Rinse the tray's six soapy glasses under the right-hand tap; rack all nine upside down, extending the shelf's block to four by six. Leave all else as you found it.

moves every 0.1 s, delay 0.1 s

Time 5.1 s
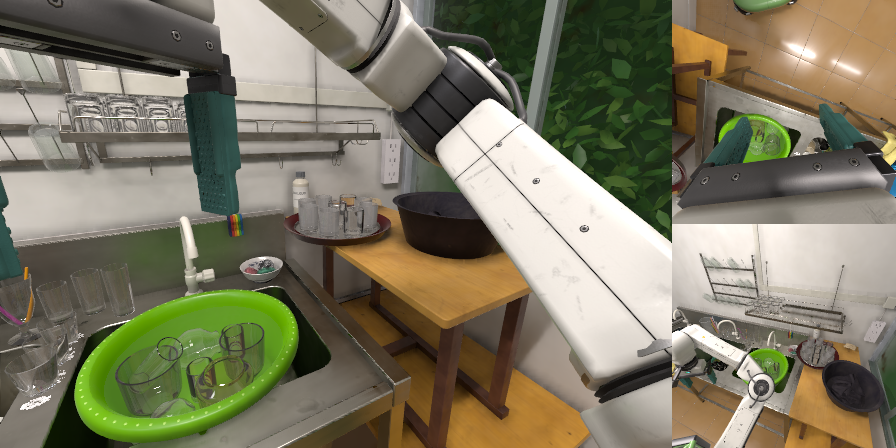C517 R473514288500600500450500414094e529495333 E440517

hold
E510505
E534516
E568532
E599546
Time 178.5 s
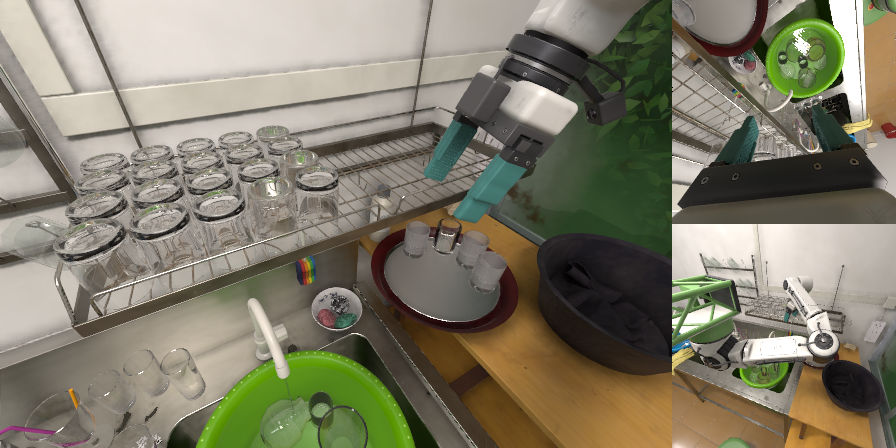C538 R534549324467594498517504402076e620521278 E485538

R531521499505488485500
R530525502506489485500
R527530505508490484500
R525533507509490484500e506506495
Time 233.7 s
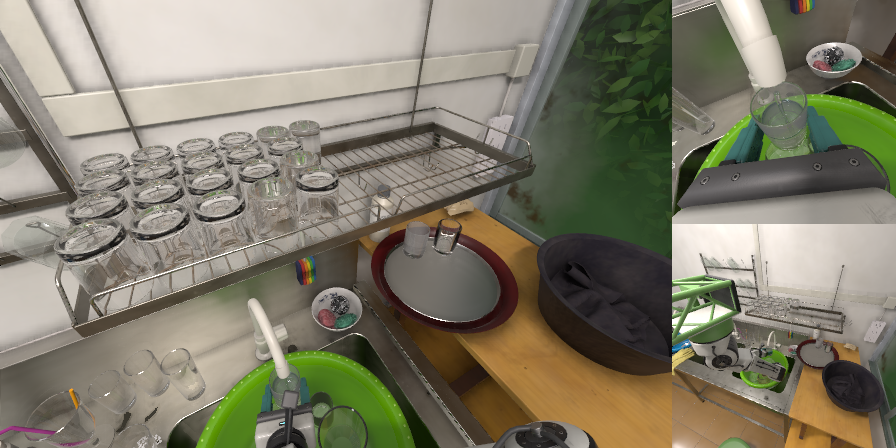C538 R474660317484548586598500519060e564609270 E485538

hold
hold
hold
hold
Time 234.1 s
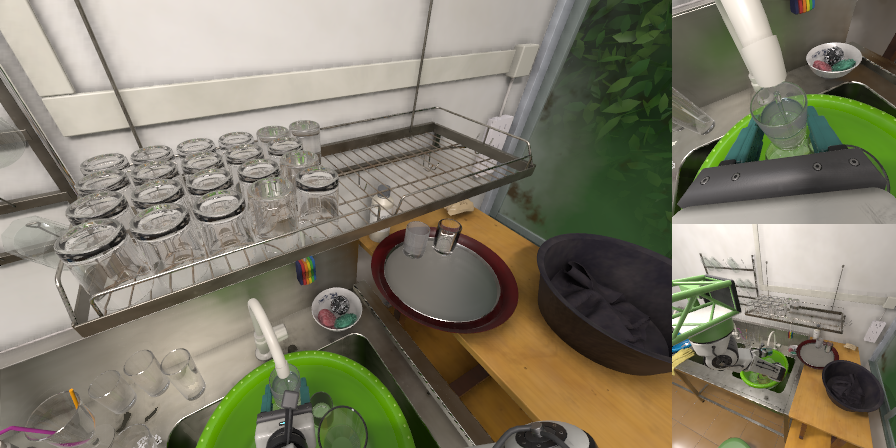C538 R474660317484548586598500519060e564609270 E485538

hold
hold
hold
hold
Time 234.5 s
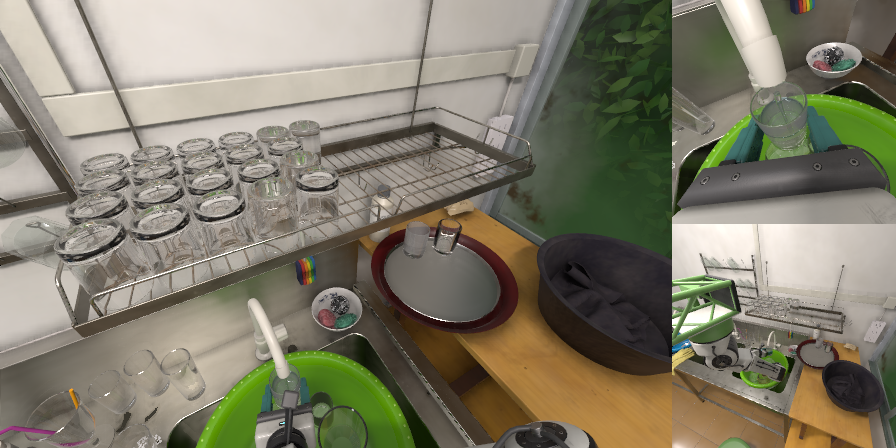C538 R474660317484548586598500519060e564609270 E485538

hold
hold
hold
hold
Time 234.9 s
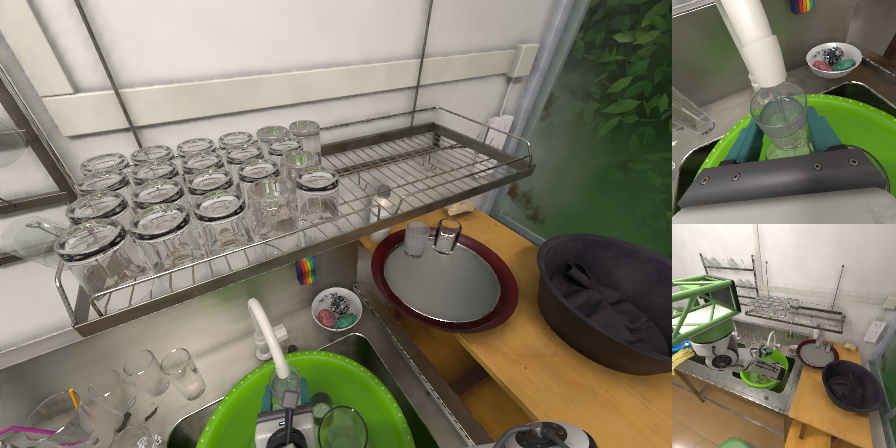C538 R474660317484548586598500519060e564609270 E485538

hold
hold
hold
hold
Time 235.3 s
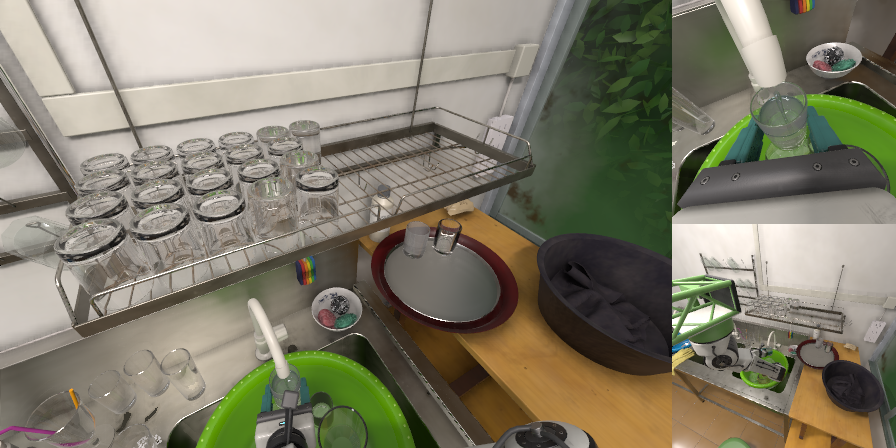C538 R474660317484548586598500519060e564609270 E485538

hold
hold
hold
hold
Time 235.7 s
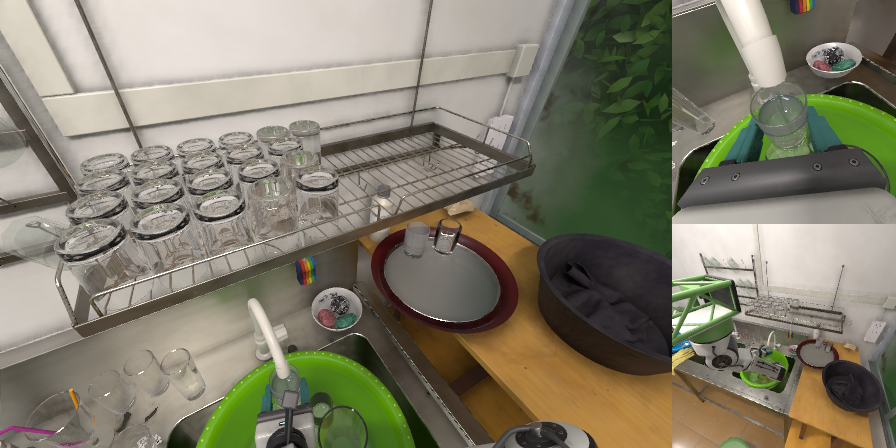C538 R474660317484548586598500519060e564609270 E485538

hold
hold
hold
hold
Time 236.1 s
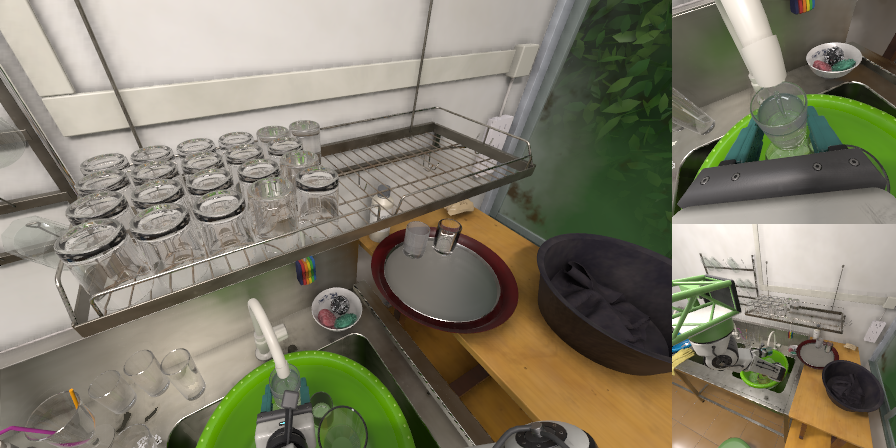C538 R474660317484548586598500519060e564609270 E485538

hold
hold
hold
hold
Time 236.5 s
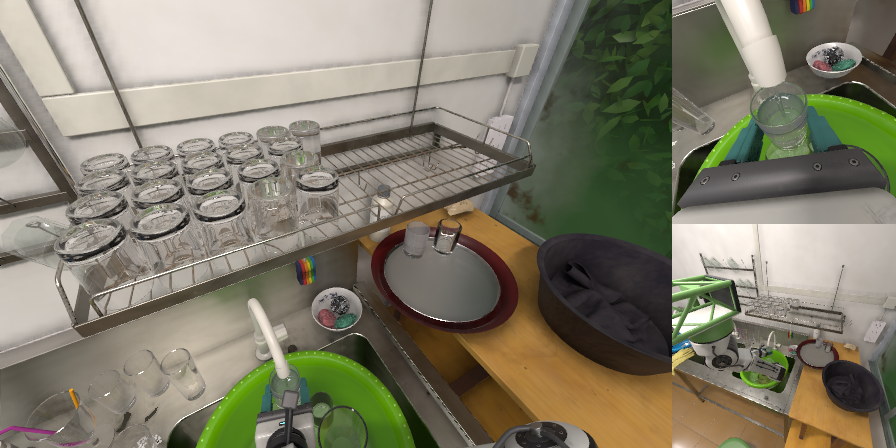C538 R474660317484548586598500519060e564609270 E485538

hold
hold
R504498491495501502500
R509497482490501504500
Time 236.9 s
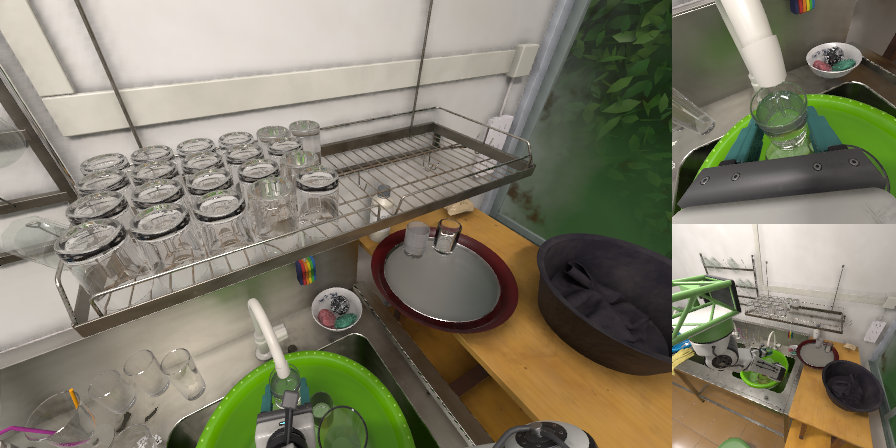C538 R474660317484548586598500519060e564609270 E485538

R513497476487502506500
R513497476485503507500
R511498479483503507500e520504488
R509499484483503507500
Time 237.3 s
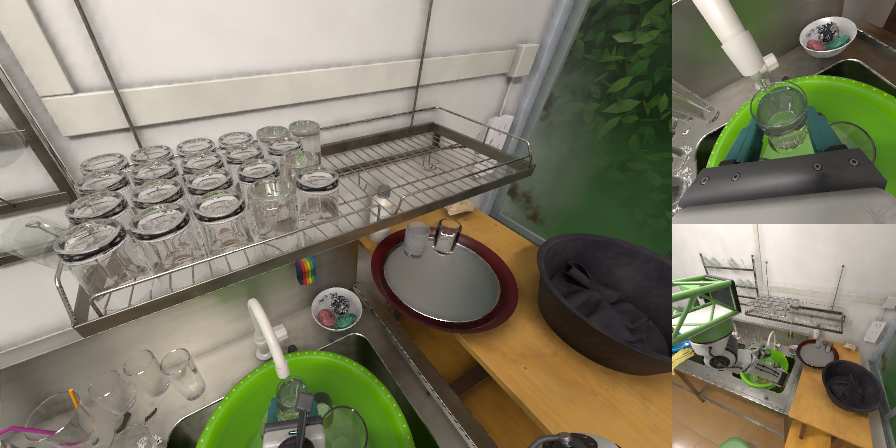C538 R478659308481562576598511515060e572610267 E485538

R505499490483503507500
R503499494483503507500
R503499496483503507500
R502500496484502508500
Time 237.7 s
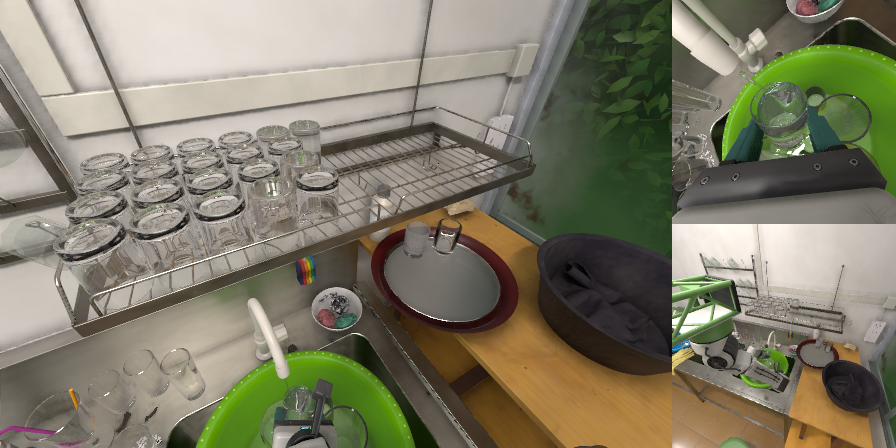C538 R481659303477577559597524506060e578610264 E485538

R502499496484503508500
R502499496483503507500
R502498496483503507500
R502498496483502507500
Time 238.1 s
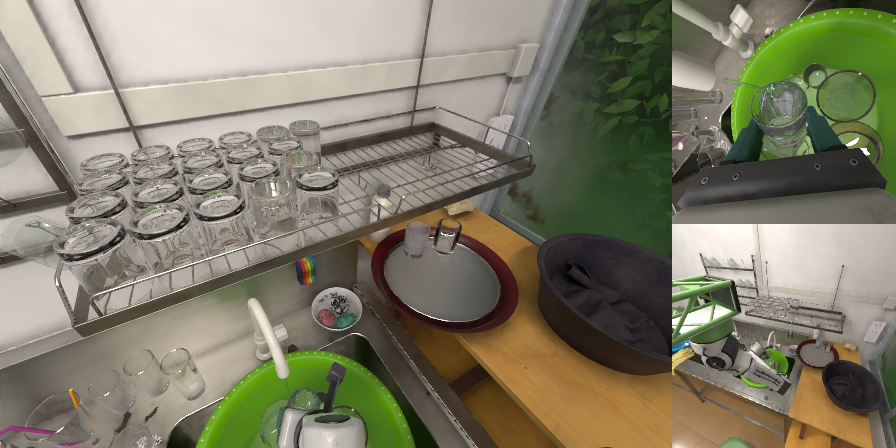C538 R482659301470587540594534495060e582609263 E485538

R502498496483502508500
R503498496484503508500
R502498496484503507500
R502497496483503507500
